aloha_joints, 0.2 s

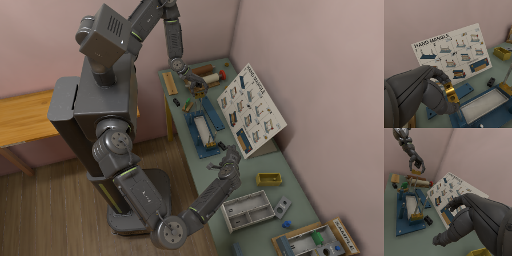R joints 52 56 -71 102 111 -36 -32, 483 -119 1059, -10 42 -90, 56 77 30, 67, tips 13 0 105, 20 79 106, 5 79 106, -8 34 55, -18 33 50. L joints -49 134 -5 134 153 39 0, 411 246 1054, 10 -44 -89, -98 -19 -2, 44, tips 11 -10 104, 19 -67 105, 6 -68 105, -9 -36 47, -18 -35 43. Torso joints 893. Base. Camera 260 -611 2050, 8 55 -83, 100 -9 3
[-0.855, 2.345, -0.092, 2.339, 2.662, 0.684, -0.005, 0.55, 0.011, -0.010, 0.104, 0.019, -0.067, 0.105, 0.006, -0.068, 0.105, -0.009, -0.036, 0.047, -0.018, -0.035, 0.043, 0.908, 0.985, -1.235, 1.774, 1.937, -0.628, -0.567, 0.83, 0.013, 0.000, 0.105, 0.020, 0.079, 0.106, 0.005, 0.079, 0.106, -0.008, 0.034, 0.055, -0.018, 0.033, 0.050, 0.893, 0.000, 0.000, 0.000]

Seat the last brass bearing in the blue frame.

[-0.871, 2.362, -0.082, 2.338, 2.690, 0.694, -0.004, 0.37, 0.013, -0.035, 0.099, 0.019, -0.056, 0.104, 0.006, -0.055, 0.102, -0.009, -0.036, 0.047, -0.018, -0.035, 0.042, 0.907, 0.986, -1.234, 1.775, 1.938, -0.627, -0.569, 0.83, 0.013, 0.000, 0.105, 0.020, 0.079, 0.106, 0.005, 0.079, 0.106, -0.008, 0.034, 0.055, -0.018, 0.033, 0.049, 0.893, 0.000, 0.000, 0.000]
